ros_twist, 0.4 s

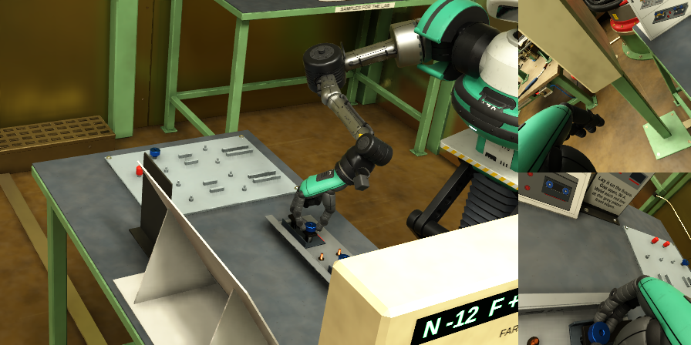R 484 -123 40, 0 1 -100, 69 -72 -1, 17, tips 14 30 124, 24 63 125, 6 61 124, -10 43 56, -22 42 51. L 352 481 229, 0 0 -100, -100 0 0, 96, tips 15 12 123, 21 -106 124, 4 -106 125, -13 -107 122, -28 -104 102. Base. Camera 1610 939 1018, -58 -65 -49, -78 62 11

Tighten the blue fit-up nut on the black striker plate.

right_twist: {linear: {x: -0.001, y: 0.000, z: 0.000}, angular: {x: -0.01, y: 0.00, z: -0.25}}
right_gripper: {position: 0.002}
right_thumb: {thumb_x: 0.002, thumb_y: -0.002, thumb_z: 0.001}
right_index: {index_x: 0.000, index_y: 0.000, index_z: 0.000}
right_middle: {middle_x: 0.000, middle_y: 0.000, middle_z: 0.000}
right_ring: {ring_x: 0.000, ring_y: 0.000, ring_z: 0.000}
right_little: {little_x: 0.000, little_y: 0.000, little_z: 0.000}
left_twist: {linear: {x: 0.000, y: 0.000, z: 0.000}, angular: {x: 0.00, y: 0.00, z: 0.00}}
left_gripper: {position: 0.096}
left_thumb: {thumb_x: 0.000, thumb_y: 0.000, thumb_z: 0.000}
left_index: {index_x: 0.000, index_y: 0.000, index_z: 0.000}
left_middle: {middle_x: 0.000, middle_y: 0.000, middle_z: 0.000}
left_ring: {ring_x: 0.000, ring_y: 0.000, ring_z: 0.000}
left_little: {little_x: 0.000, little_y: 0.000, little_z: 0.000}
cmd_vel: {linear: {x: 0.000, y: 0.000}, angular: {z: 0.000}}
